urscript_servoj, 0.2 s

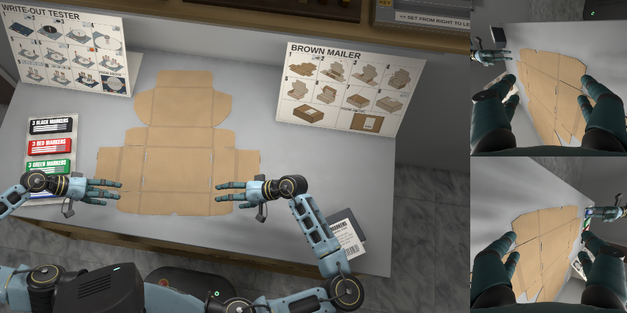R joints 58 69 -64 107 -53 68 107, 421 -157 916, -11 78 -62, -9 61 79, 97, tips 19 -56 131, 19 57 132, -19 57 132, -19 -57 132. L joints 46 98 -62 125 -41 51 101, 367 223 916, 11 -78 -62, -9 61 -79, 97, tips 19 56 131, 19 -57 131, -19 -57 131, -19 57 131. Torso joints 630. Base. Camera 122 -240 2165, 33 7 -94, 17 -99 -2
servoj([1.0148, 1.2031, -1.1215, 1.8659, -0.9235, 1.1885, 1.8673]) # right
rq_move(34) # right
set_thumb([0.019, -0.056, 0.131]) # right
set_index([0.019, 0.057, 0.132]) # right
set_middle([-0.019, 0.057, 0.132]) # right
set_ring([-0.019, -0.057, 0.132]) # right
servoj([0.8074, 1.7063, -1.0782, 2.1736, -0.7113, 0.8976, 1.7545]) # left
rq_move(34) # left
set_thumb([0.019, 0.056, 0.131]) # left
set_index([0.019, -0.057, 0.131]) # left
set_middle([-0.019, -0.057, 0.131]) # left
set_ring([-0.019, 0.057, 0.131]) # left
set_torso([0.630])
set_base([0.000, 0.000, 0.0000])

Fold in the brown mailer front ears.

servoj([1.0054, 1.2006, -1.1262, 1.8618, -0.9277, 1.1813, 1.8566]) # right
rq_move(75) # right
set_thumb([0.019, -0.045, 0.131]) # right
set_index([0.019, 0.046, 0.132]) # right
set_middle([-0.019, 0.046, 0.132]) # right
set_ring([-0.019, -0.046, 0.132]) # right
servoj([0.7994, 1.6969, -1.0857, 2.1655, -0.7171, 0.8897, 1.7454]) # left
rq_move(75) # left
set_thumb([0.019, 0.045, 0.131]) # left
set_index([0.019, -0.046, 0.132]) # left
set_middle([-0.019, -0.046, 0.131]) # left
set_ring([-0.019, 0.046, 0.132]) # left
set_base([0.000, 0.000, -0.0001])
